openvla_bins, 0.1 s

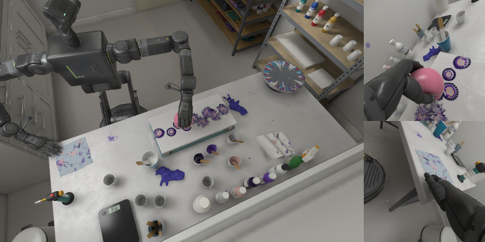R -850 161 1169, 3 49 87, 94 28 -19, 29, tips 56 104 74, 26 143 97, 3 153 102, -17 145 98, -40 123 85. L 1 -9 1022, -1 47 88, 12 -88 47, 72, tips 16 -1 124, 21 -88 126, 4 -89 125, -12 -86 122, -28 -85 109. Base. Camera 1097, 0 -46 -89

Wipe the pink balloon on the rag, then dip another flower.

128 128 128 128 128 128 38 128 128 128 128 128 128 128 128 128 128 128 128 128 128 128 131 127 128 128 127 127 152 128 128 128 128 128 128 128 128 128 128 128 128 128 128 128 128 128 128
